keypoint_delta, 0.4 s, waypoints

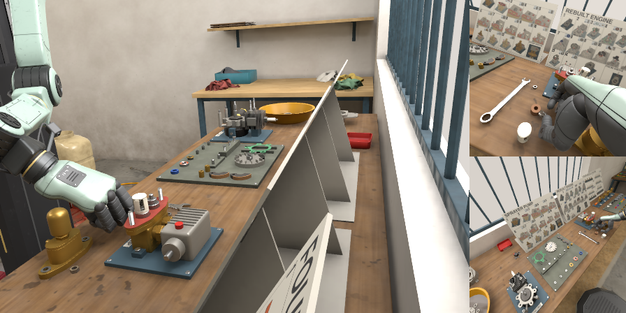R -262 349 671, 15 93 34, 94 -3 -35, 7, tips 22 38 129, 24 75 131, 8 53 89, -13 48 80. Base. Camera 363, -2 32 95, 100 7 0

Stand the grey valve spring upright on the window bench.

R514505505479500503482500514t500500500i500499500m500500500r500500500 B500500500
